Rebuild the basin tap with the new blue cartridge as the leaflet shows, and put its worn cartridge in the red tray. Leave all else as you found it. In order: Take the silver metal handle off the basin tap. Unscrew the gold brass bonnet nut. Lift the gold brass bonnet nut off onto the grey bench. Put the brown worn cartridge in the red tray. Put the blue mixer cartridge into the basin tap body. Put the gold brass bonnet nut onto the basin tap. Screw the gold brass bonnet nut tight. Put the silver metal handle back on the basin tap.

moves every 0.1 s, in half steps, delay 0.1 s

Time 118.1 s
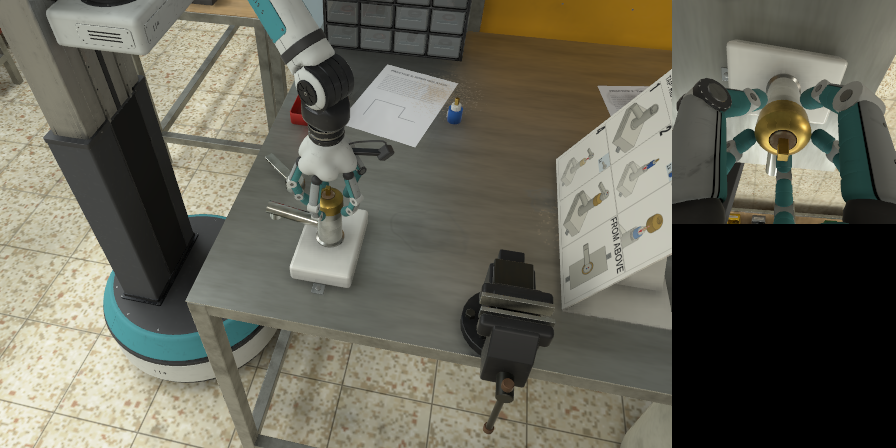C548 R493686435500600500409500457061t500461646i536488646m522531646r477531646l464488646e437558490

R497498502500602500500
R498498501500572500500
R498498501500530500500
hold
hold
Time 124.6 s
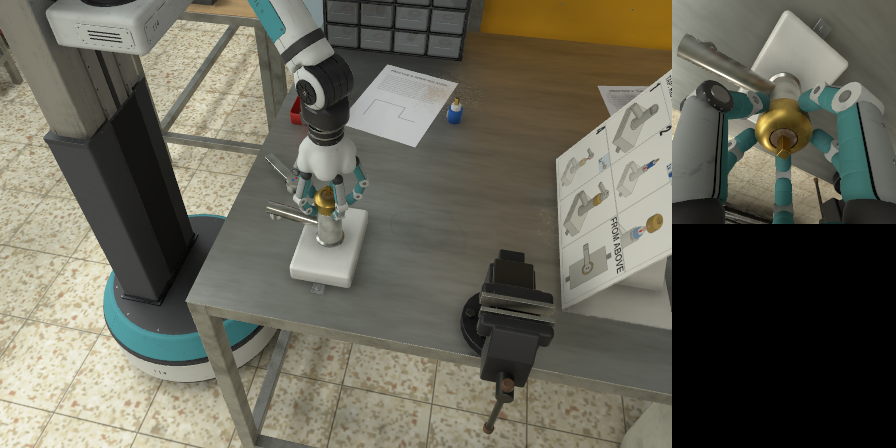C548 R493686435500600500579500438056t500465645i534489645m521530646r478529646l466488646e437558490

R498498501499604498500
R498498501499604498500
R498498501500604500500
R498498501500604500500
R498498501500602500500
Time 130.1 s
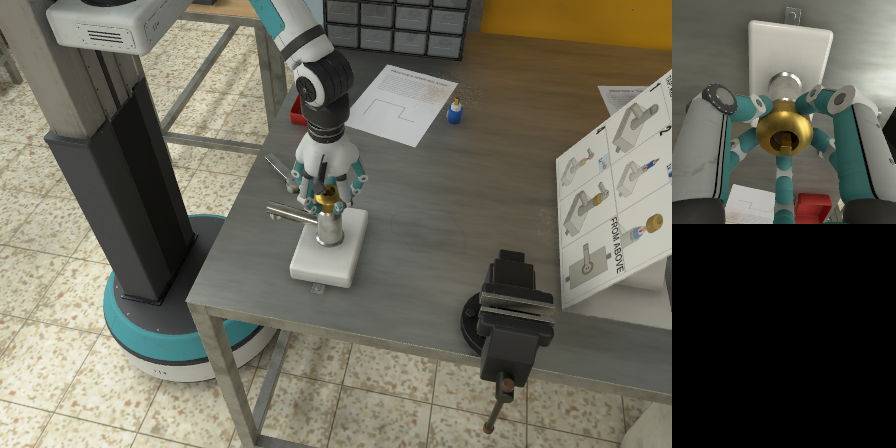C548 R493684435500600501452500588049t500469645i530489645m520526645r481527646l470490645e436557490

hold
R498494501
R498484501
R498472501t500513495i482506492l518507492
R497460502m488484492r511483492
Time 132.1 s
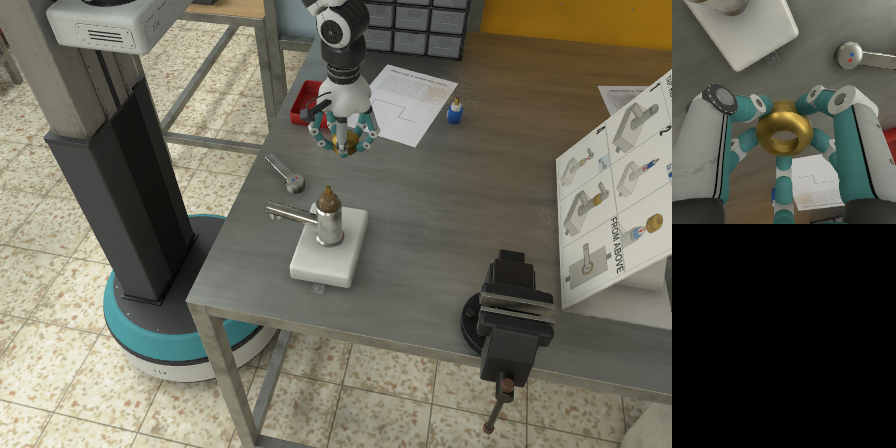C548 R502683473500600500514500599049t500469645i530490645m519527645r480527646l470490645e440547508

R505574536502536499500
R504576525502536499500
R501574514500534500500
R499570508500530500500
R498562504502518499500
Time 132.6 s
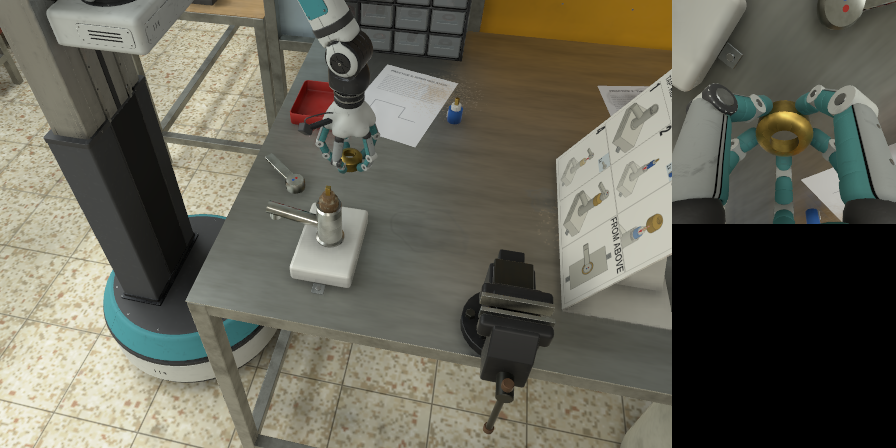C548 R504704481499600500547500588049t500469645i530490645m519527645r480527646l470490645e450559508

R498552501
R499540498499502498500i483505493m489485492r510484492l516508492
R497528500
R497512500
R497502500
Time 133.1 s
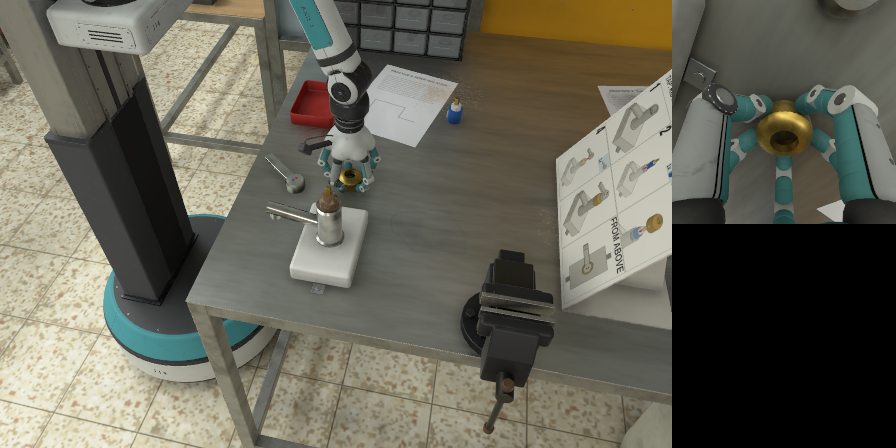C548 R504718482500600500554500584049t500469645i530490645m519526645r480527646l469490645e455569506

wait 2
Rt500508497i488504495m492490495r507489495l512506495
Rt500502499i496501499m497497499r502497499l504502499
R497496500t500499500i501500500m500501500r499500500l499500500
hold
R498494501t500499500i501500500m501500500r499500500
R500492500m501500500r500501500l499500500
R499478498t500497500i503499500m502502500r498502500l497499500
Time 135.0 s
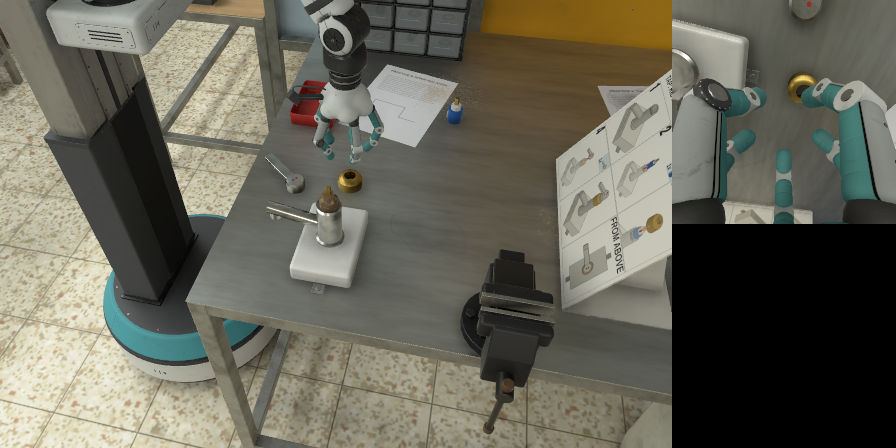C548 R502685472500600500584500555063t500460647i538488647m523532647r477532646l463488647e440548508

R483450432501536502500
R482458428501536502500
R482464423500536500500
R480474422500536500500
R480482422498536501500
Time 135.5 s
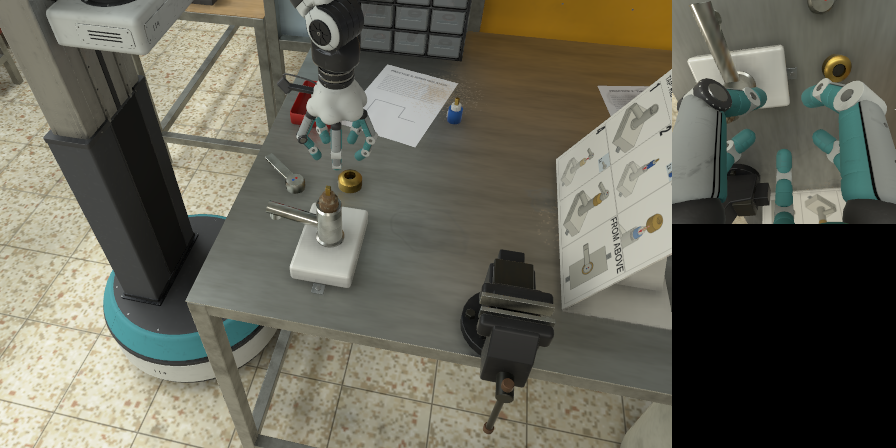C548 R497672453500600500597500523064t500460647i538488647m523532647r476533647l462488647e434546502

R481496429498532501500
R485508441499526498500
R489522463499518498500
R492534483500512500500
R498546497
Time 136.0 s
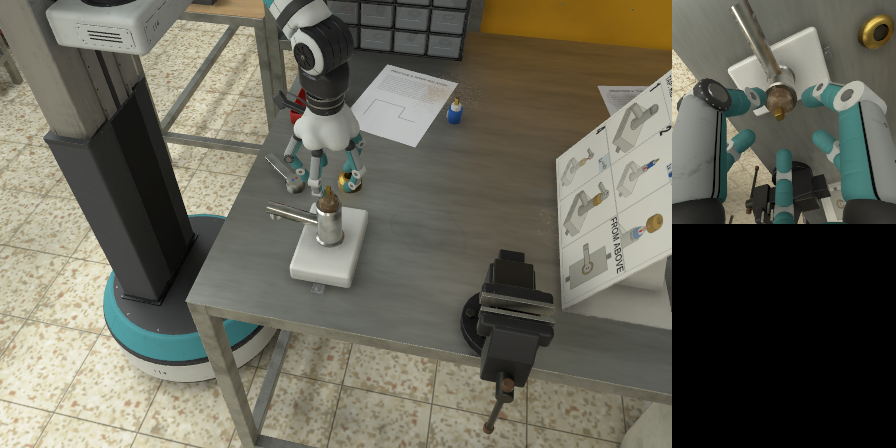C548 R493673436500600500600500496064t500460647i538488647m523532647r476533647l462488647e433551494

R498550501
R498544501
R498532501
R498516501
R498502501
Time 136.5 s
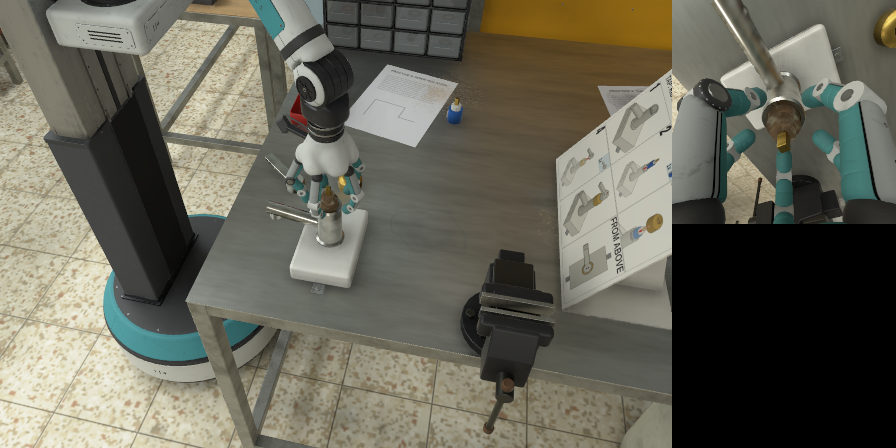C548 R493685435500600501600500494064t500460647i538488647m523532647r477533647l462488647e436558490

hold
hold
Rt500502500i498501500m499498500r501498500l502501500
Rt500505500i494502500m497495500r504495500l505502500
Rt500509500i491503500m495493500r505492500l508503500
Rt500511500i489503500m494491500r507491500l510503500
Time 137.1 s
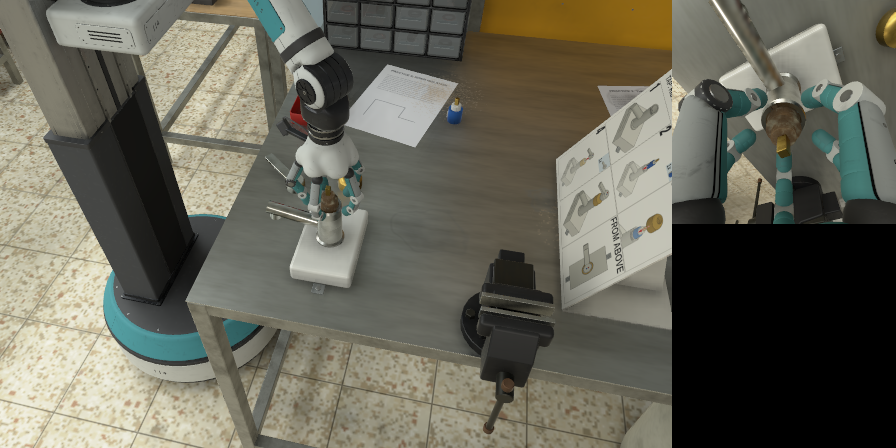C548 R493685435500600500600500494060t500462647i537488647m522531647r478531647l464488647e436558490

Rt500511500i489503500m493490500r507490500l511504500
Rt500503499i494502498m497495498r504495498l505502498
Rt500512495i483506492m490486492r511485492l517505492
Rt500502500i498501500m499498500r502498500l502500500
Rt500500501i503499501m501501502r498502501l497499502
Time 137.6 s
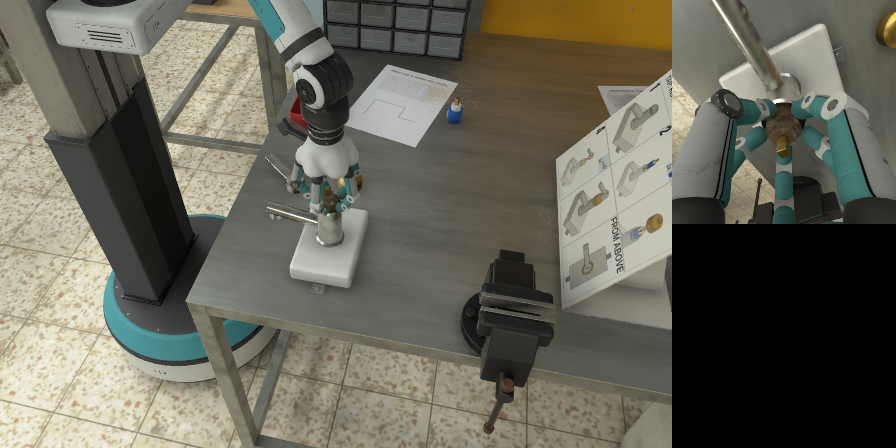C548 R493685435500600500600500494033t500475645i523493645m514519645r486519645l477493645e436558490

Rt500506497i489504495m494492496r507491495l510503496
Rt500517490i475508484m485480485r515479484l524508485
Rt500521487i470510480m482476480r518475479l529510480
R498496501i473509482m484478482r517477481l526509482
R498486501i472509482m483477482r517476481l527509482
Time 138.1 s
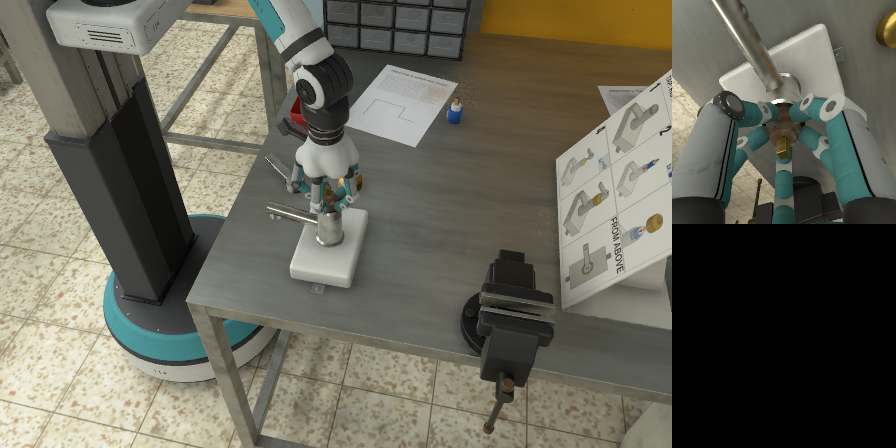C548 R493686435500600500600500494028t500477645i521493645m513518645r487518645l479493644e436558490

R498476501t500520487i471509479m482476480r518475479l528509480
R498472501t500521487i470510479m482475479r519474479l529509480
R498472501r519474478
R497470502
R498470507
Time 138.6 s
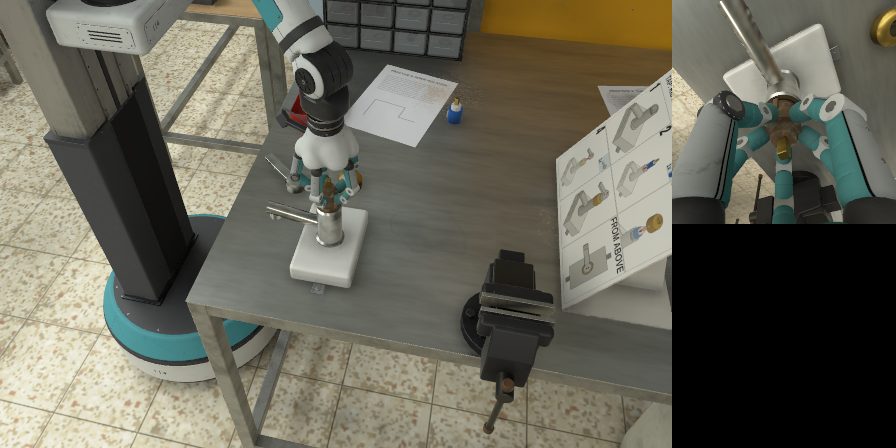C548 R493680435500600500600500494028t500478644i521493644m513517644r487518644l479493644e435555491

R497478525
R495490546500498500500
R495496566
R493500586500496500500
R493504599500496500500
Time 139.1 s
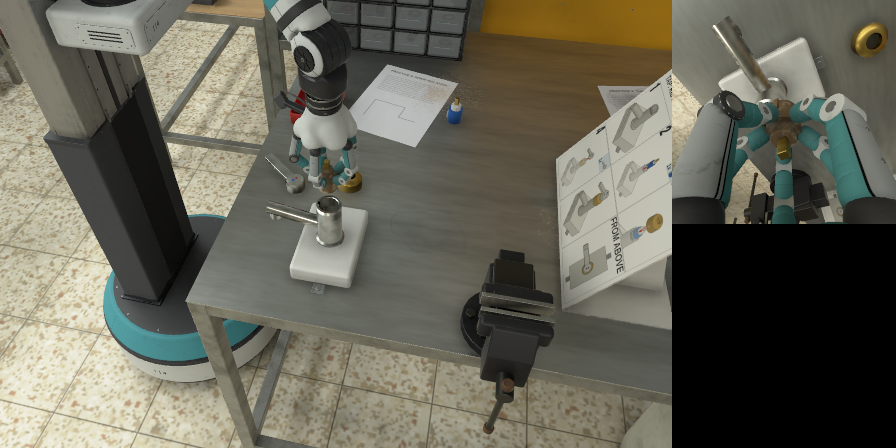C548 R493676444500600500600500494028t500478644i521493644m513517644r487518644l479493644e433549497

R492506604500496500500
R491508607500496500500
R491510607500496500500
R492512604501496502500
R492512604503496500500
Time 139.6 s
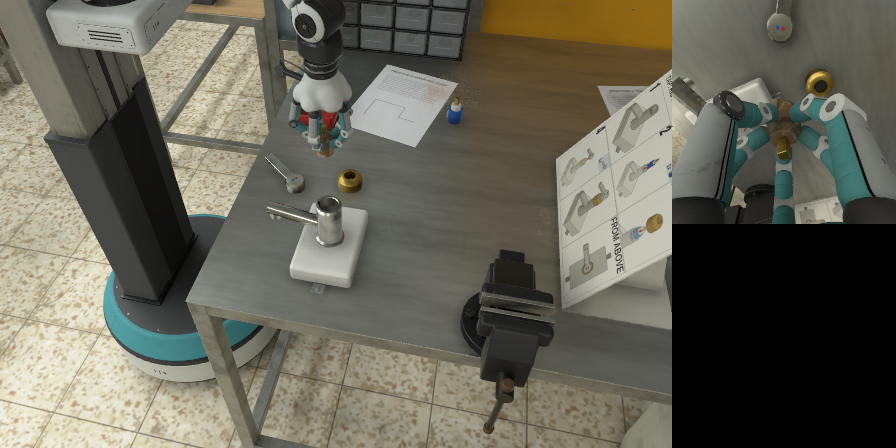C548 R491679473500600499600500498028t500478644i521493644m513517644r487518644l479493644e433541510

R492512604502496499500
R492512604502496499500
R490514606500496500500
R492514604500496500500
R491516603503496500500t500522487r520475479l529510480
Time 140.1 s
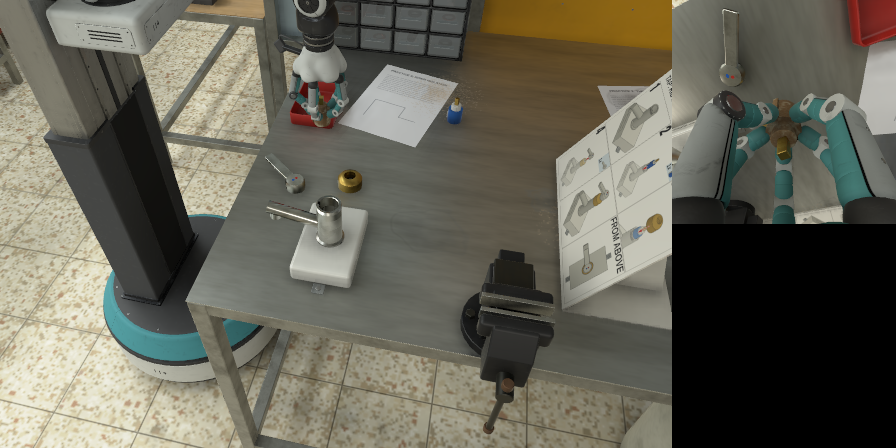C548 R490683502500600499600500502028t500478644i521493644m513517644r487518644l479493644e434537523

R491518603503496500500
R491518603502494499500
R491520603
R493522599502496499500m481476479
R492522594503496500500
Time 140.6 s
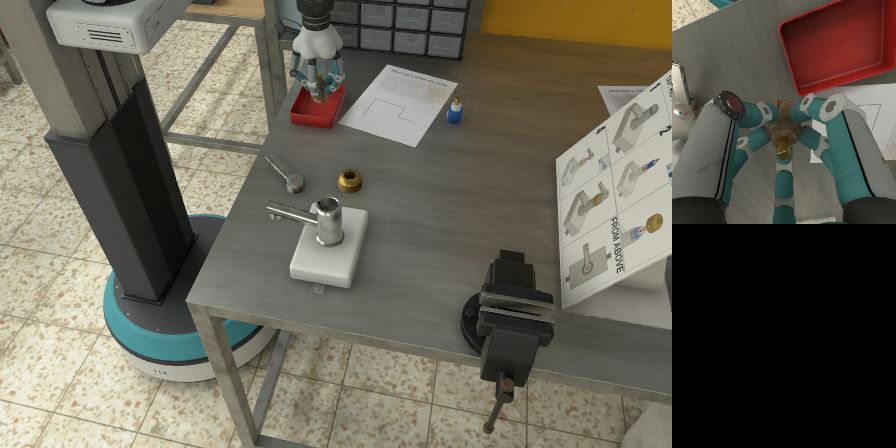C548 R488688531500600499600500506028t500478644i521493644m513517644r487518644l479493644e437537536

R492522582503496500500
R494522565
R497520545502498499500
R496518528
R497512512
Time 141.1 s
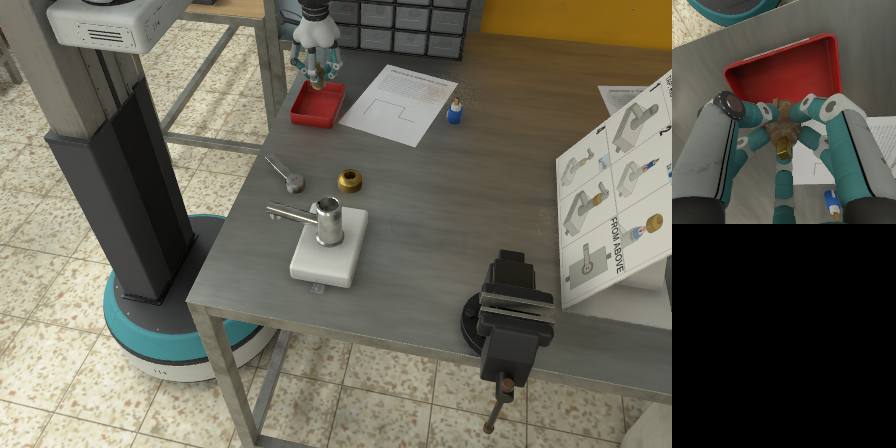C548 R487695552500600500600500509028t500478644i521493644m513518644r487518645l479493644e441541547

hold
R497498500
hold
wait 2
R498498497
R496498495
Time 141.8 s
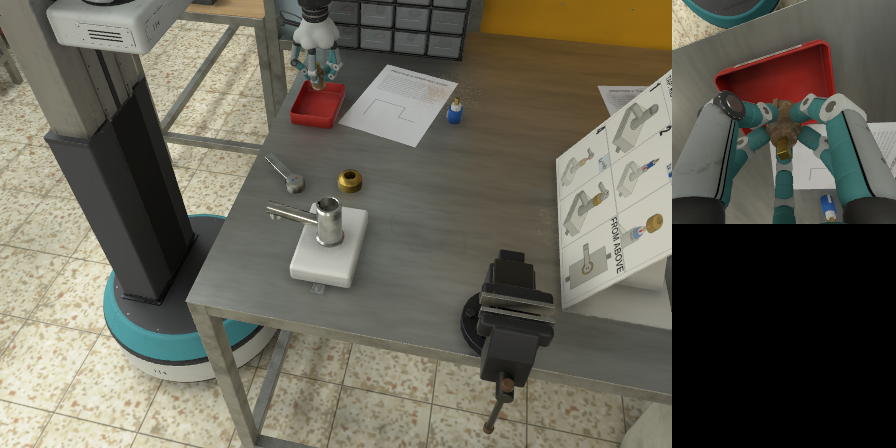C548 R487696554500600500600500509028t500478644i521493644m513518644r487518645l479493644e442542548

hold
hold
hold
R499512498
R498528497
R498538497
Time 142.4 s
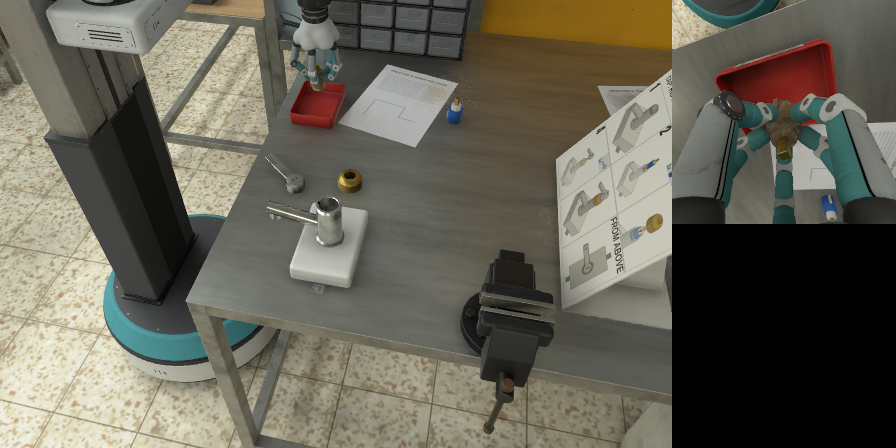C548 R487698553500600500600500509028t500478644i521493644m513518644r487518645l479493644e443543548

R498540497
R498540497t500522486i470511479
R498538497
R498532497
R499524498
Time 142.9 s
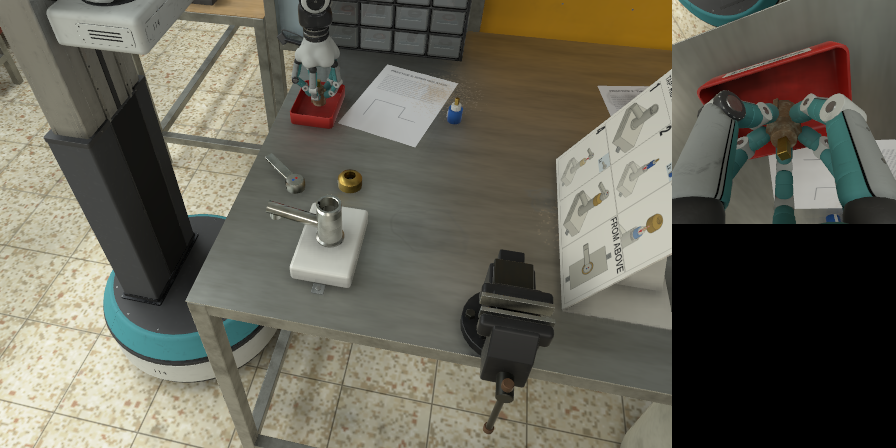C548 R486709553500600500600500509028t500478644i521494644m513518644r487518645l479493644e451551548

R499512498
hold
R496500498
hold
Rt500517490i476508485m485481486r515480485l522507486
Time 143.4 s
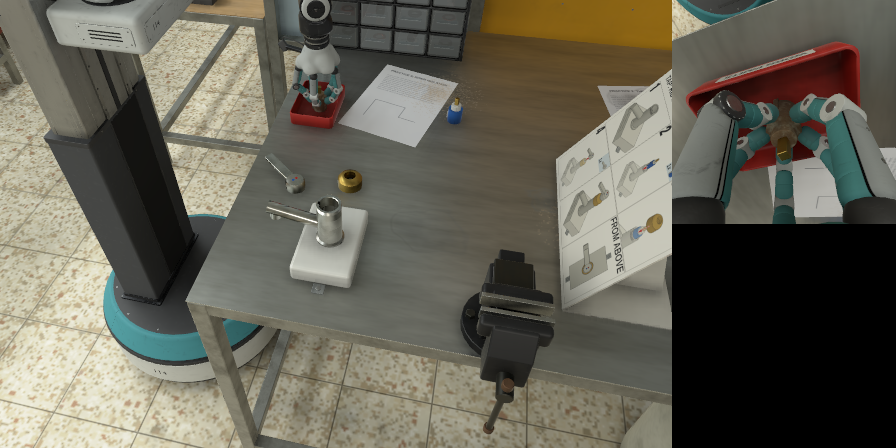C548 R487712553500600500600500509028t500478644i521494644m513518644r487518645l479494644e453553548

Rt500506497i491503496m494493496r506493496l508503496
R499498498t500499500i500500501m500500501r500500501l500500501
Ri501500500m501500500r500501500l499500500
R496496498t500499500m500500499
Ri500500499m500500499r500500499l500500499
R499494498t500498499i502499499m501502499r499502499l498499499
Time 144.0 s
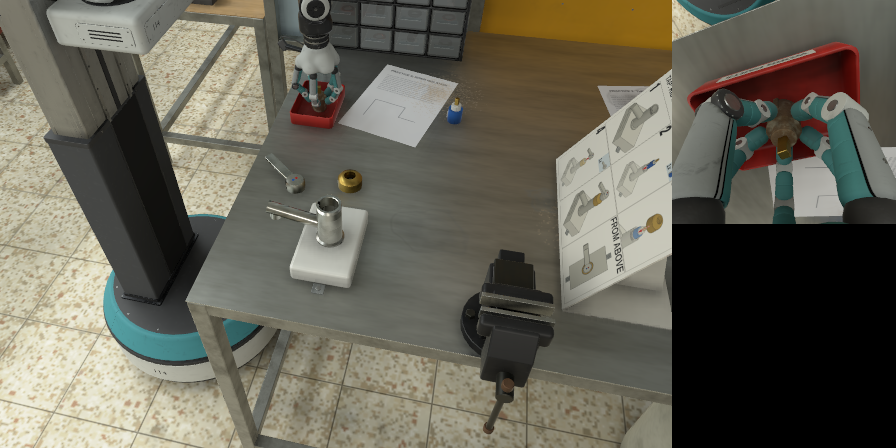C548 R486712552500600500600500509033t500476645i523493645m515520645r486520645l477493645e453553548

R499476498t500497499
R499458498i502500500r499502500l498499500
R496450498t500499501i503499501m502502501r498502501l498499501
R499450498t500498501i503499501m502503501r497503501l497499501
R515458496t500497502i504498501m502503501r497503501l496499501
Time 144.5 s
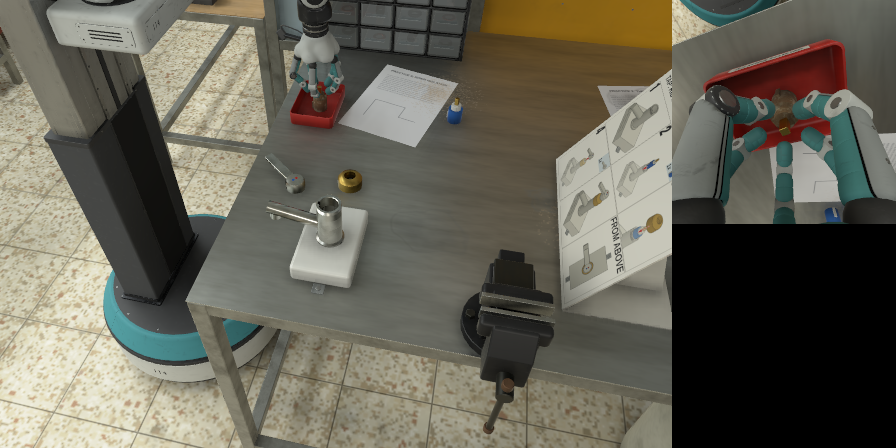C548 R487703552500600500600500509038t500473644i526492645m516522645r484522645l474492645e448548548

R535468493499502498500i503499501m502503501l497499501
R560476489t500497501r499502501l497499501
R581480484500504497500t500498501r499501501
R595486483500506497500m501501501
R602490482500506497500
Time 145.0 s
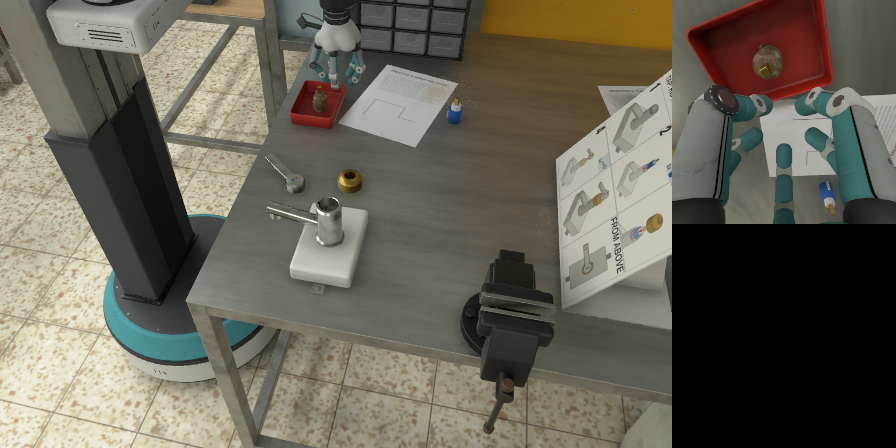C548 R502696550502600500600498507046t500469646i529491646m518525646r482525646l470491646e447546546

R605492480499504496500
R605494480501504494500
R604496481501504494500
R604498481499506496500
R607500481499506496500
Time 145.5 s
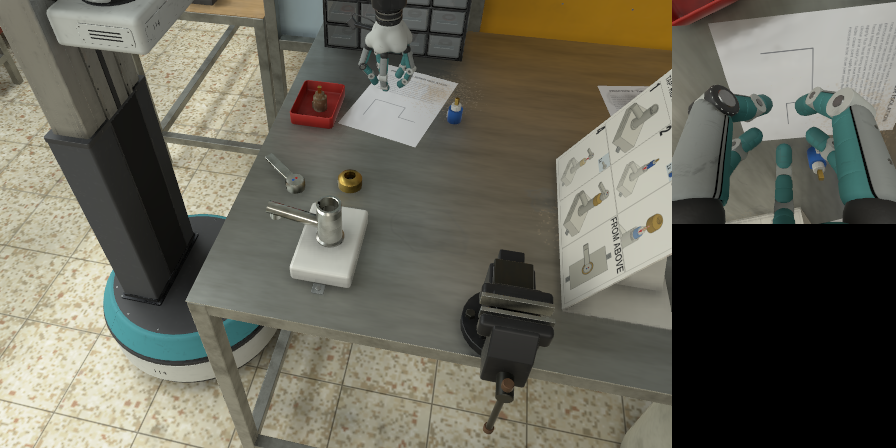C548 R532695545505600500600495503047t500468647i529491646m519526647r481525647l470490646e457558543

R607500481501504494500
R604502481501504494500
R598504480501504494500i501499501
R588508483501504494500
R575508486501504494500
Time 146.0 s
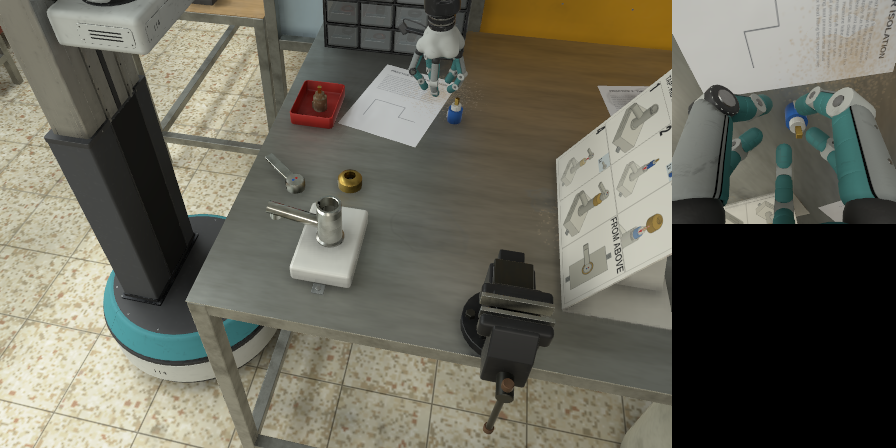C548 R561696540507600500600493498047t500468647i530490646m519526647r481525647l470490646e467578540

R553510490
R534510494500502497500
R515506496
R503500498
hold
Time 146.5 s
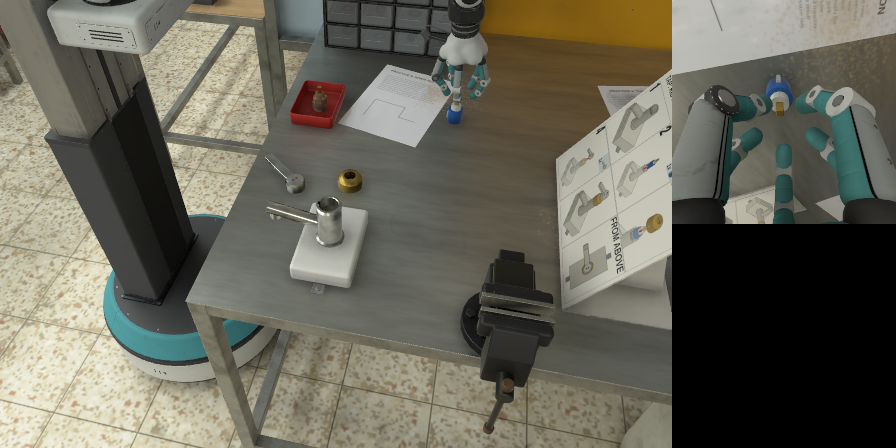C548 R572699538509600500600491496047t500468647i530490647m519526647r481525647l470490646e472597539

hold
R492508499500500503500t500501500i499501500m499499500r501499500l500500501
R489518499t500503499i495502498m497497498r502497498l502501499
R490528497500500503500t500506498i491503497m494493497r505493497l507502498
R496528498t500501500i499500500m499500500r500500501l501500500
R496534498t500498501i503499501m502502501r499502501
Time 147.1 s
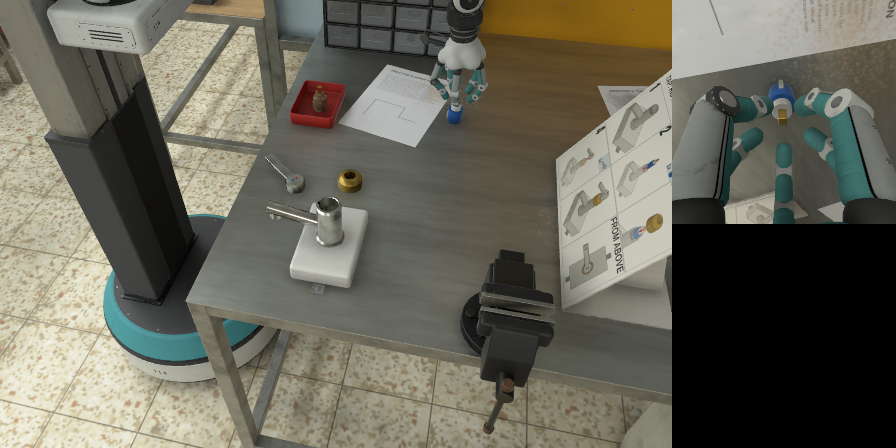C548 R571703538507600500600493496041t500471646i526491646m516523645r483523645l472491646e472600539

R496536498
R496532498m502502501
R497522500
R496512498
hold
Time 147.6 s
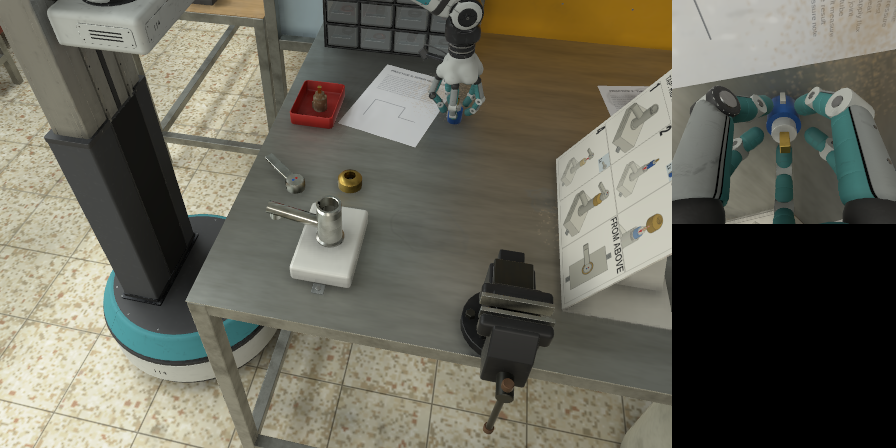C548 R571712538507600500600493496045t500469647i529491646m518525647r482525646l472491646e473609539

hold
R497496500
hold
Rt500502500i499501500m499499500r500499500l501500500
Rt500505500i495502500m497496500r502496500l504501500
Rt500505500
Rt500505500i495501500m497496500r503497500l504502500
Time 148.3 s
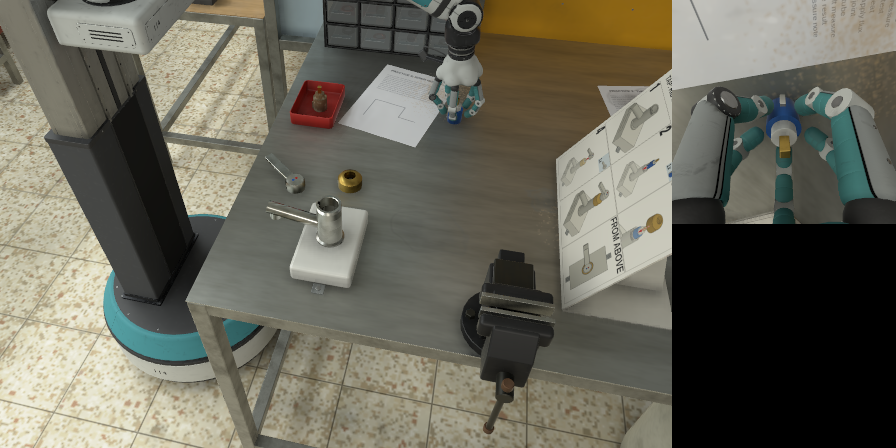C548 R571713538507600500600493496043t500471647i528491647m517524647r483524646l472491646e473609539

Rt500504500i496501500m497496500r503497500l504502500
Rt500503498i495501498m497496498r503497498l504501498
Rt500511495i485505493m491487493r509487493l515505493
Rt500513493i482506490m489485490r511485491l517505491
R496494498t500512495i484505492m490487492r509487493l515505493
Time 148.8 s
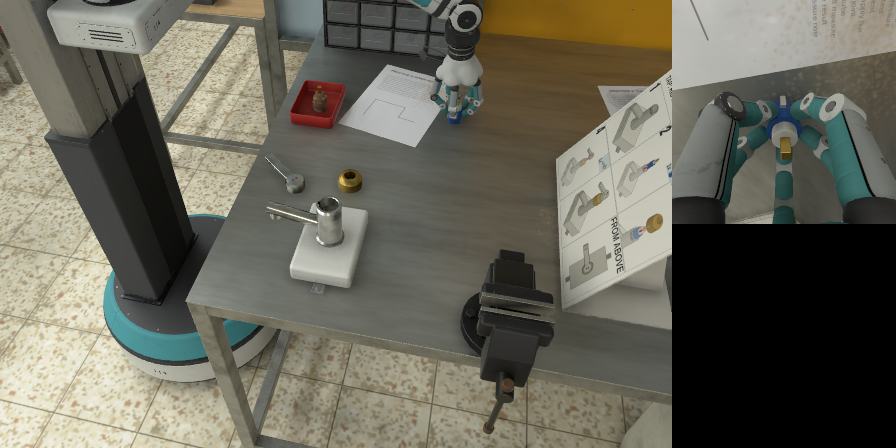C548 R571713538507600500600493496031t500477646i522493646m514519646r486519645l478493645e473609539

R496480498t500511495i485505492
R495466496500498497500t500510495r508489493l513505493
R486460485501498492500i487504493m492488493
R475460471500496487500t500509496i488504494m493489494r508490494l512504494
R466462458498494484500t500510495i486504493m492488493r508489493l513504493
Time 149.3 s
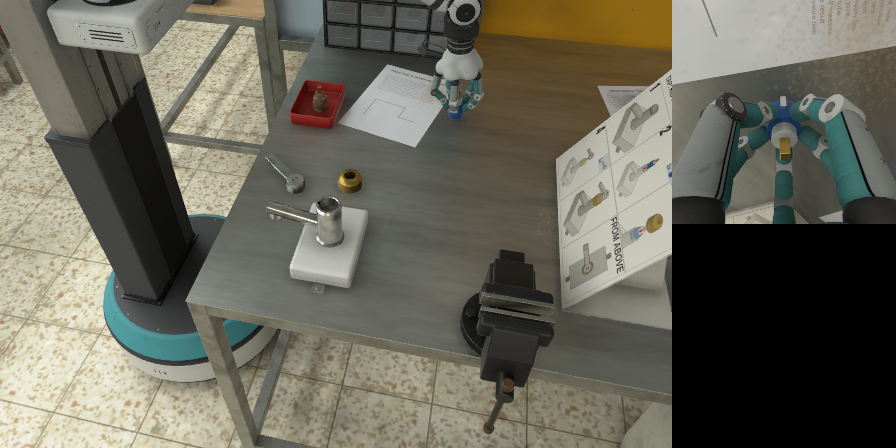C548 R570708537510600500599490497029t500478646i521493646m513519646r486519645l478493645e472599539

R457464450497494482500
R451466442497494480500t500508496i488504494m493490494r507490495l511504495
R442464431495492481500
R438464422493492480500r506491495
R435466419491492482500
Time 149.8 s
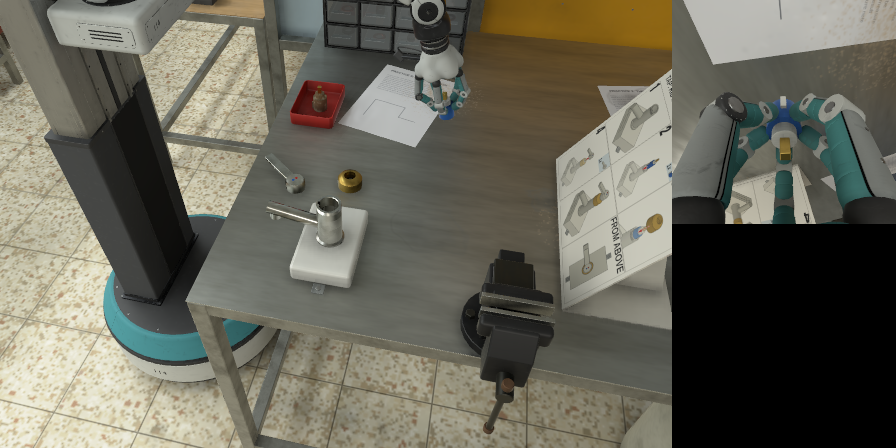C548 R559698522527596498596473504030t500477646i521493646m514518646r486519646l478493646e464572532

R434468417492492486500
R435468419491492492500
R435470419489492496500
R435472419490492500500
R436472416491492502500
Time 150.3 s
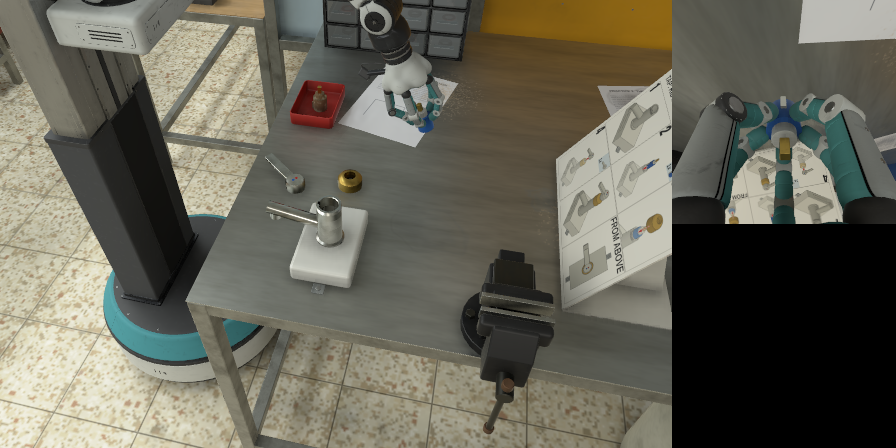C548 R542690500539592493592462514030t500477646i521493646m513518646r486519646l478493646e452555522

R436474416491494502500t500509496i487504494m492489494r508489494l513504494
R436474416491494504500t500508497i489503495m493491495r507491495l511504495
R436474416492492506500t500509496i488504494m493490494r507490494l512504494
R436476416493492508500l511504494
R434478417495492514500i487504493m492489493l512504493
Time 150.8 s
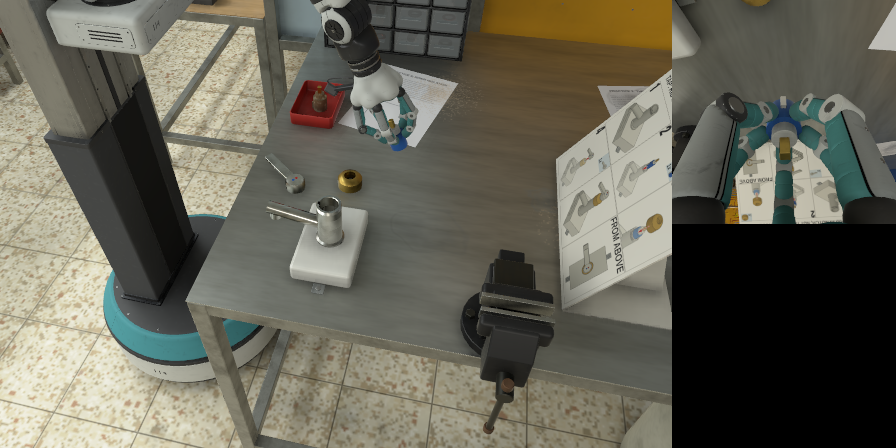C548 R525682477537592488591466524030t500477646i522493646m514518646r486519646l478493646e442547513

R436476416498492517500t500510495i486504493r508489493l513505493
R437478415502492519500m491488493l514505493
R437478415503492520500
R438480416507492522500
R442482421510492523500
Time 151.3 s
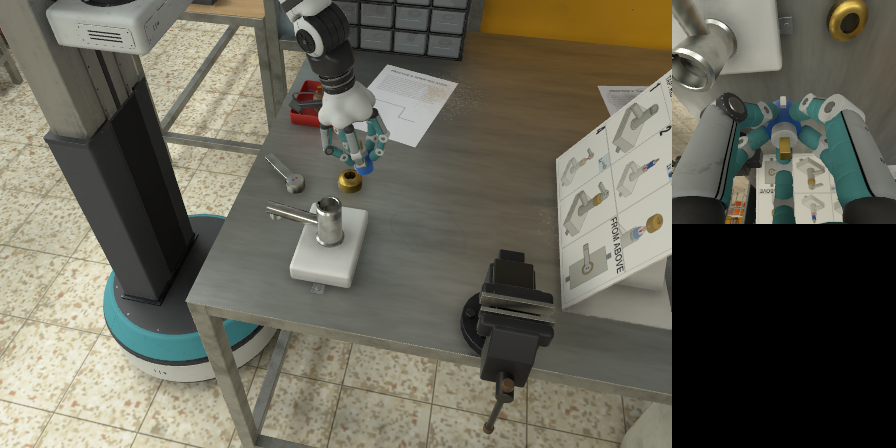C548 R507677454524597490593480532029t500477646i521493646m513518646r487519645l478493645e434545503

R449488430512492519500
R457492444512494516500
R468498462509496511500t500507497i490503495m494493496r505493496l509503496
R481504475504496509500
R489516489
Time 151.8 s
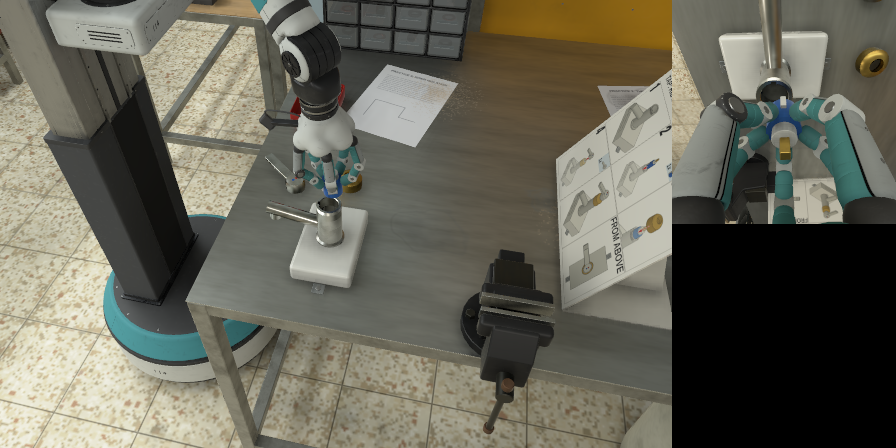C548 R494675437509600502593491536030t500477646i521493646m514518646r487519645l478493646e431550493

R496522498
R497514502
hold
hold
hold
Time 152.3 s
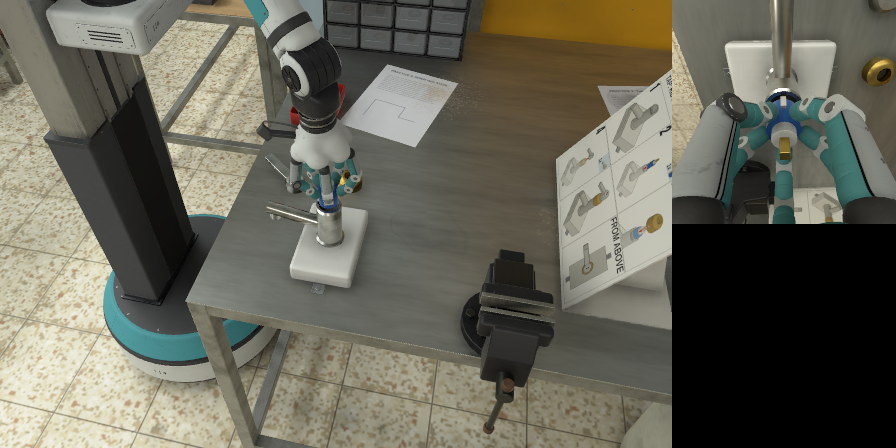C548 R493678435506600502593493537030t500477646i521493646m513519646r486519645l478493646e432553491

hold
hold
R500498503
R501498504
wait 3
R496500501
R496504501
R496506501
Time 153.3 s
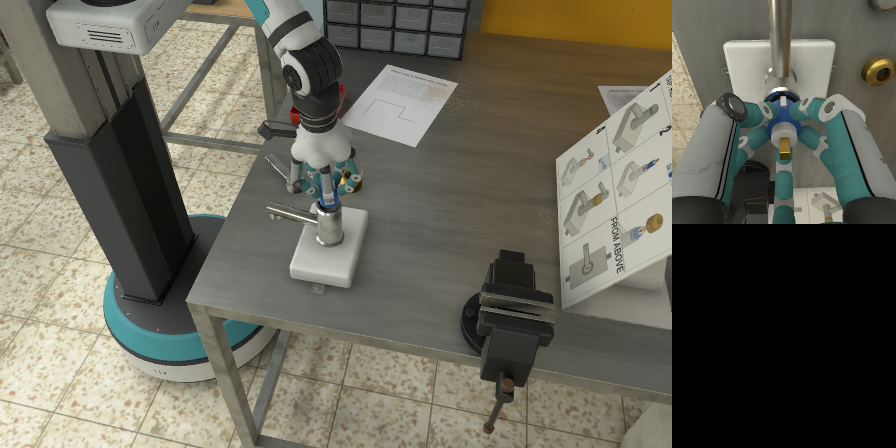C548 R493679436506600502593493537030t500477646i521493646m513519646r486519645l478493646e433553491

R497504500
R498504501
R498506501
R497506502
R498504501i491503495m495493496l509504495
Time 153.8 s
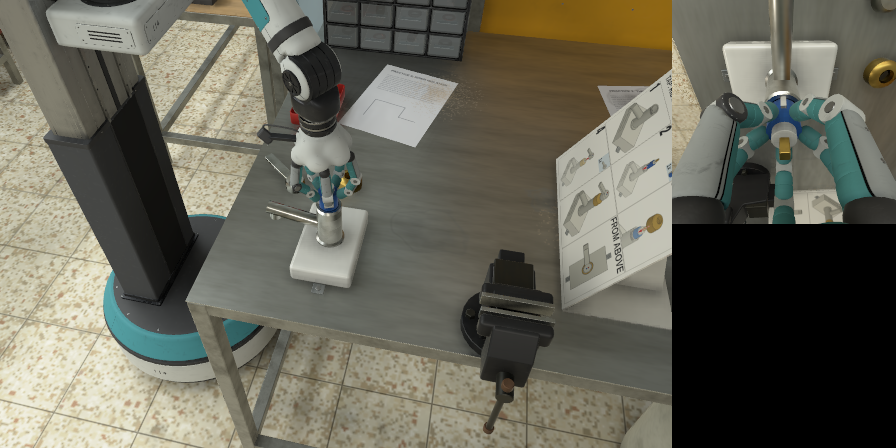C548 R493681435506600502593493537030t500477646i521493646m513519646r486519645l478493646e433554491

R498502501
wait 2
Rt500508496i490503495m494492495r505492496l510503495
hold
R498502501
R498508501
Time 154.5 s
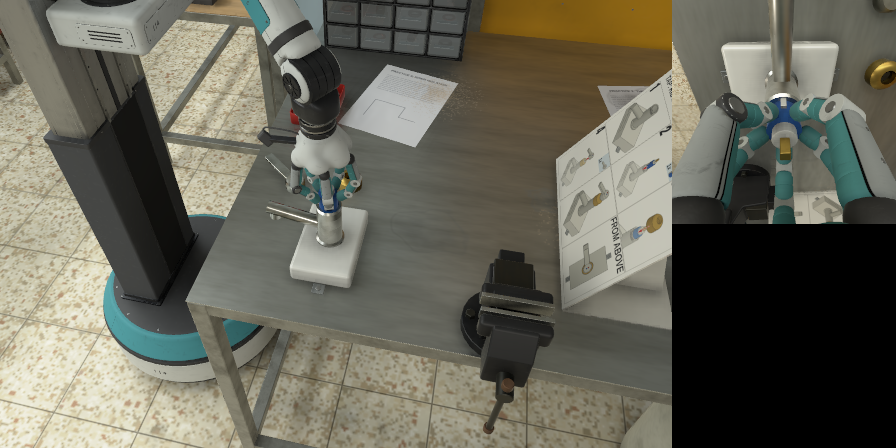C548 R493682435506600502593493537030t500478646i522493646m514519646r486519645l478493645e433554490

R498510501i489503495m494491495r506491495l511504495
R498510501
R497510502
R497510502
hold
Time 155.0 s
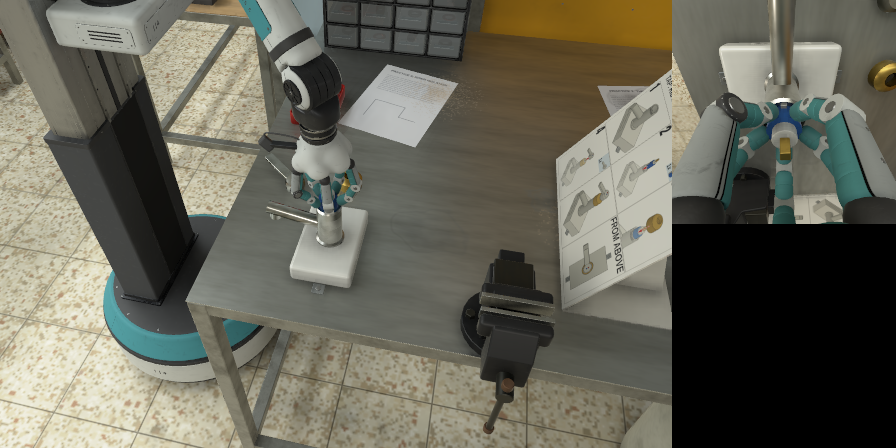C548 R493685435506600502593493537030t500478646i522493646m514519646r486519645l478493646e434556489

R498500501
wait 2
Rt500504498i494502498m497495498r503495498l505502498
R498496501t500499500i499500500m500499500r500499500l501500500
Ri501500500m500501500r500501500l499500500
R498496501m500501500r500501500
R498494501t500500499i501500499m500501499r499501499l499500499
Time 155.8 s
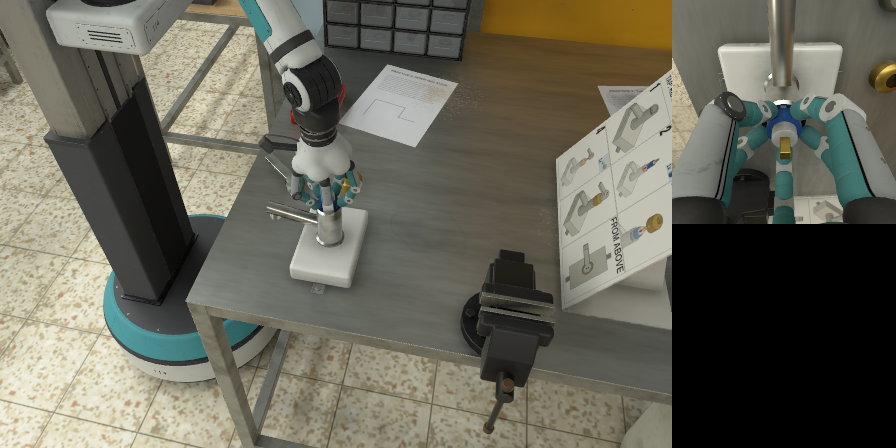C548 R493685435506600502593493537033t500476646i523492646m515520646r486520646l477493646e434556489

R498492501t500499500m501501500
R497476502t500494500i505498500m503504500r497504500l495498500
R497460502t500490500i508497500m505507500r495507500l491497500
R498450501t500488500i511496501m507510500r493510501l488496501
R500448503502498499500t500488501i512496501m507510501r492510501l488496501
